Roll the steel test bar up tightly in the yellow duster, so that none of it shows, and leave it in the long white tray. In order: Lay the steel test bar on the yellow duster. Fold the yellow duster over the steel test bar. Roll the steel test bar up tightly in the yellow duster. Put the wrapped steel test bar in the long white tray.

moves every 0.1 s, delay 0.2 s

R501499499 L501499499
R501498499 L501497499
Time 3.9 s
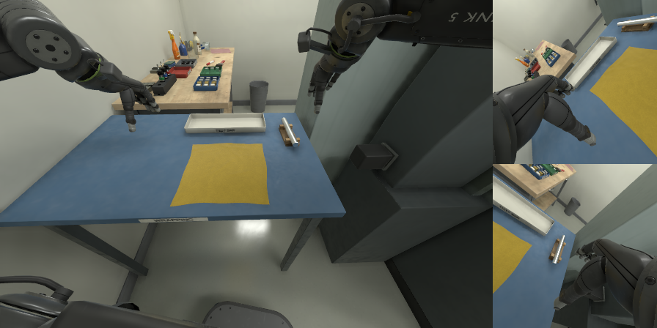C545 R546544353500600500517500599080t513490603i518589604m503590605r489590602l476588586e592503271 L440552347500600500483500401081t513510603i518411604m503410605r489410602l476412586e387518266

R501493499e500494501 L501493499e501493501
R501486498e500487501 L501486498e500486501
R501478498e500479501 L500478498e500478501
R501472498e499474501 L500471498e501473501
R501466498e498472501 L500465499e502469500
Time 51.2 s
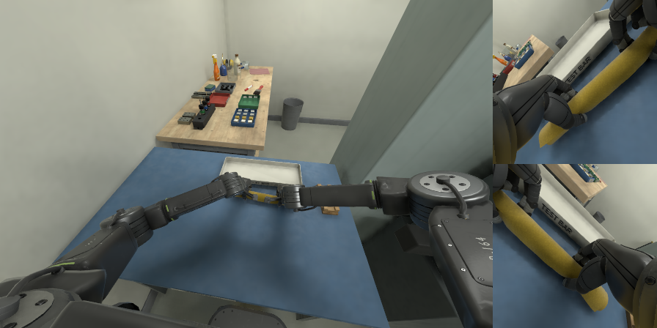C545 R538649348497600501512500599019t513521604i519553605m504552604r492534552l483534547e594566293 L504649356504600499468501405020t514479605i520446606m505447605r492466552l483467547e427604298

Rr500500498 Lt502468487r500500498
R500499499r500501498l500501498 L499499499t502468488r500500498l500499498
R500492499 L499493499t502469488m500514494r500499498l500499499
R500482502r500501499 L500482501
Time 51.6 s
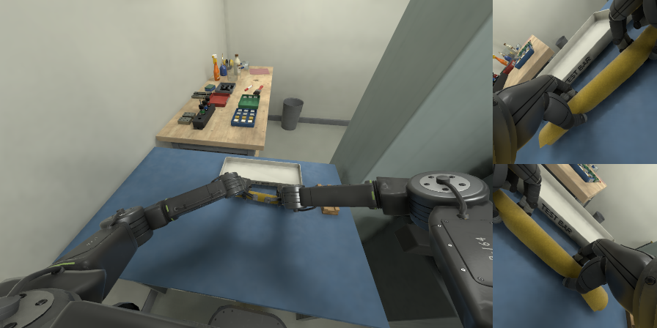C545 R538649348497600501512500599019t513521604i520553606m505552605r492534549l482534544e594566293 L504649356504600500468501405020t514479605i520446606m505447605r492467550l482467544e427604298

R500467506t502531488r500501499l500501499 L500467505i497517494l500499499
R500460513500499500500 L500460512t502471489m499513494r499499499
R500463523500498500500i498482494r500501499 L500465522500499500500i497516494
R501474536500498500500 L500474533500498500500t501472490
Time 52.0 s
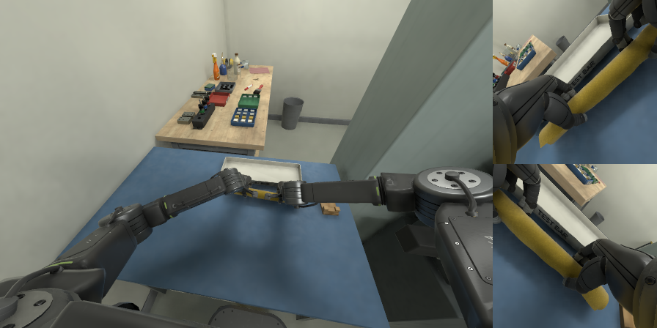C545 R538643348497600500512500599019t514521604i520553606m505552605r492535548l482535543e595563291 L503643356503600499468500405020t514479605i520446606m506448605r492466548l482466543e427603298

R501486546500497500500 L500485543r500499499e519484519
R501493553500497500500i496482493 L500492549500498500500t502471490e523484519
R501496555501496500500t502530488m499487494 L500496551500497500500e528484519
R501497556501496500500t501530489i496483494 L500497552501497500500t502471489i498517494e532484518
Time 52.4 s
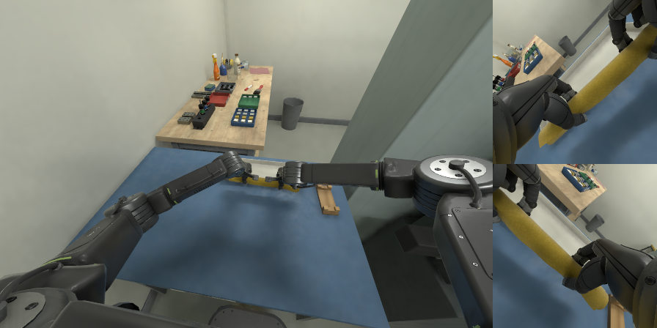C545 R538636360497600500510501599019t514521604i522553606m506552605r492536547l482535543e592558294 L504636368503600498470499405020t514479605i519446606m506448605r491465547l482465543e430598304

R501497555 L500497552501497500500e536483517
R501497547501497500500t502529489 L500497544502497500500e533484515
R501497530 L500497527
R500497513502499500500t502529490m499488495
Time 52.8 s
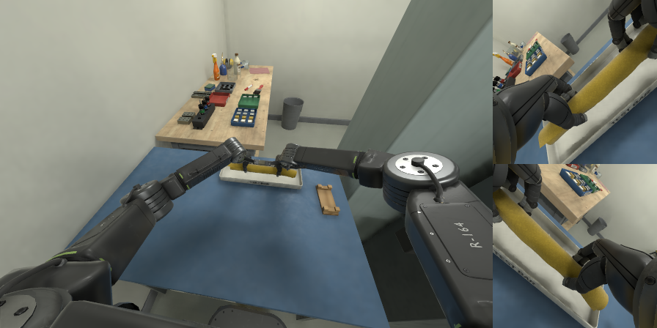C545 R539635379497600499506501600019t514521604i520553606m505552605r492536547l482535543e581560298 L504635385503600498473499404020t514479605i520446606m506447606r492464547l482465542e440593309

R500497502t501528490
Ri498484494 L499497498
hold
hold
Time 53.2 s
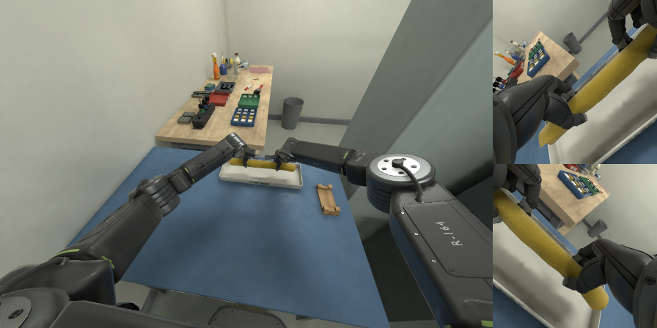C545 R539635384497600500505500600019t514521605i520553606m504552605r492536547l482535543e575563300 L504635390503600499475500403020t514479605i520446606m506447606r492464547l482465542e445590311

Rt501527491 L500498499
hold
hold
R501509499 L500510500
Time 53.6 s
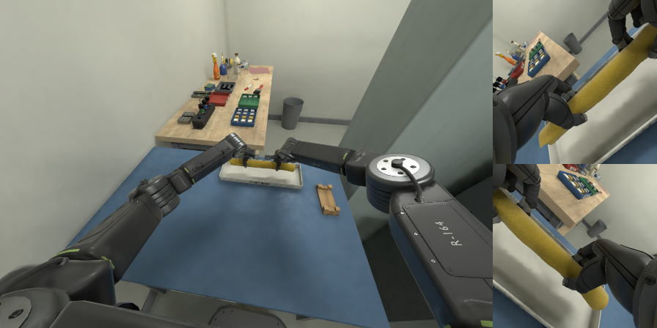C545 R539635385497600500505500600019t514521605i521553606m504552605r492536547l482535543e575563300 L504635390503600499475500403020t514479605i520446606m506448605r492464547l482465542e445590311

R501521501 L500521502
R501528501 L500528502
R500527499 L500526500
R500520494 L499520494
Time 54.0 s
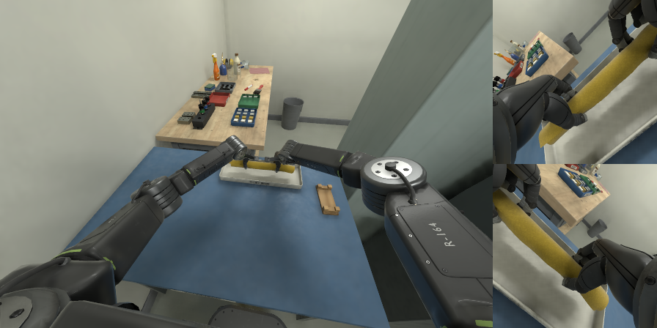C545 R539639385497600500505500600019t514520605i521553606m504552605r492536547l482535543e574565300 L504639391503600499474500403020t514479605i520446606m506447606r492464547l482465542e446591311

R499515489t501527491i497485495m500489495 L499514490i498516495
R498508489t500519494i498492497m501495497r500500501l500500501 L498508490500500500500t500480494i499509497m499506497r500500501l500500501
R499503492t499503499i500505499m501507500r500499505l501498504 L499503493t499497499i500496499m499494499r500501505l500501502
Rt498491500i499514499m501515500r500497506l501497505 Lt499510500i499487500m500485500r500503506l501502505
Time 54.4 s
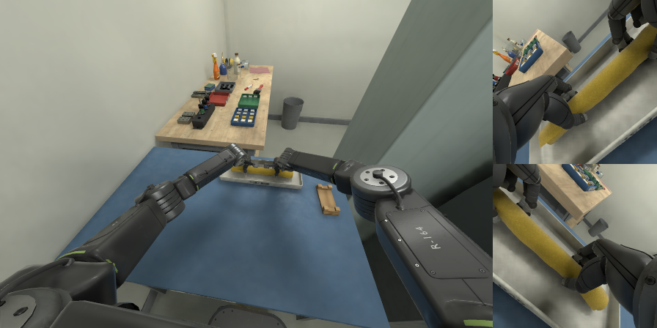C545 R539647384497600500505500600019t514520605i521553606m504552605r492536547l482535543e571570299 L504647389503600499475500403020t514479605i520446606m506447606r492464547l482465543e448594309

Rt498488500i499515499m500516500r500499506l501498505 Lt499512500i500486500m500484500r500501506l501502506
Rt499488500 Lt499512500i500489499
Rt500495500i500504500m500504500r500500503l500500502 Lt499505500i500496500m500496500r500500503
Ll500500501
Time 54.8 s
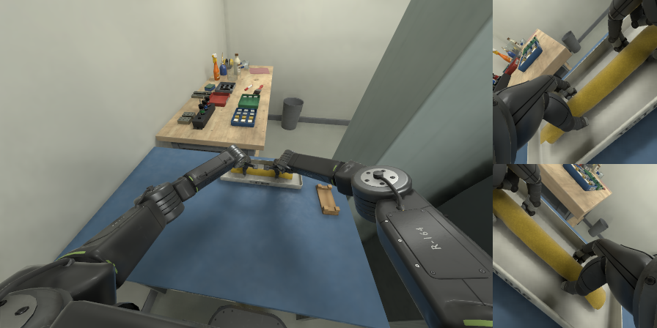C545 R539647384497600500505500600042t512513605i520567605m505567605r492534553l482533548e572571300 L504647389503600499475500403042t513487605i520433606m505433605r492466553l482468548e447594309

Rl500500501 Li500501500m500501500r500500501
hold
hold
hold
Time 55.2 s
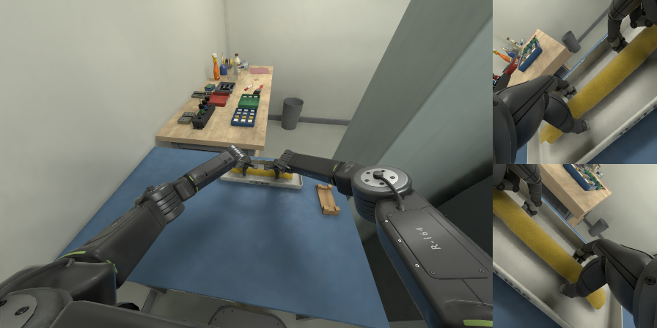C545 R539647384497600500505500600047t513510605i520569605m505569605r492533556l482533550e572571300 L504647389503600499474500403046t512490605i520431606m505431605r492466556l482468550e447594309

hold
hold
hold
R500498498
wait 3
R501493498 L500493498
R501485497 L500485498
R502470493 L498470495
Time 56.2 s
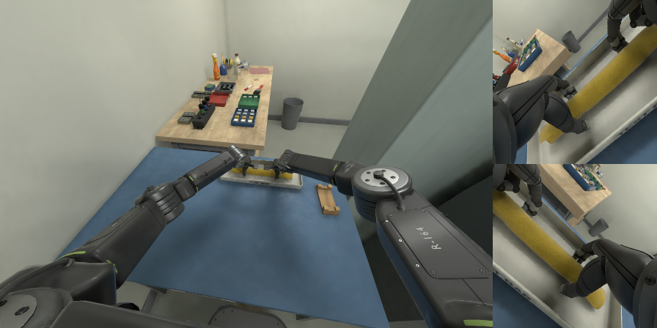C545 R539647384497600500505500600047t513510605i520569605m505569605r492533556l482533550e572570300 L504647389503600499474500403046t512490605i520432605m505431605r492466556l482468550e447594309

R503458487 L494457490
R505454477 L488454480
R507458466 L482458470e462493496
R510466455 L476467461
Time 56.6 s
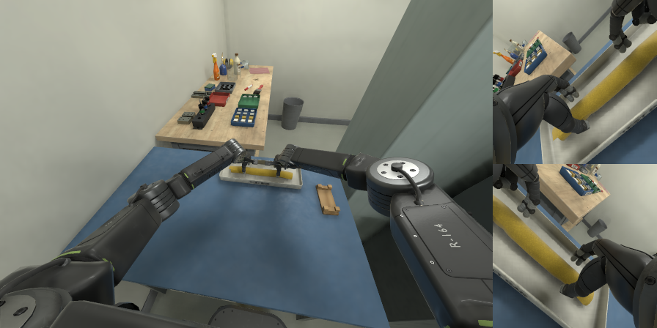C545 R539638382497600501505499600047t513510605i520569605m505569605r492533556l482533550e576565299 L503638387503600499474500403046t512490605i520432605m505432605r492466556l482468550e444593310

R513472448 L471472455
R514476444 L469476451e449493484
R513479445 L470479452e450483487
R509485459 L478486464e463482492
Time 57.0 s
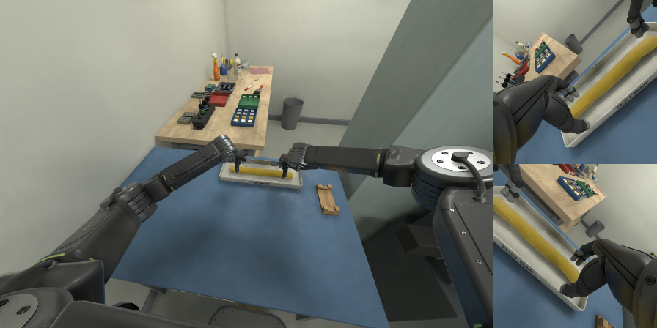C545 R543627368497600501505499600047t513510605i520569605m505569605r492533556l482533550e590554295 L495627376503600500475501403046t512490605i520432605m505432605r492466556l482468550e430592307

R505492477 L488493479
hold
hold
R501500499
